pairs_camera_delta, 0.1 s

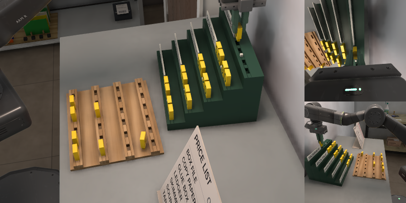R 230 -197 1113, 6 69 72, 99 -11 2, 11. Base. Camera 901, -6 -69 -72

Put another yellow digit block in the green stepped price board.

position x=+0 y=+4 z=+3 rotation rx=+0.0 ry=-0.1 rz=+0.1 grip=-11
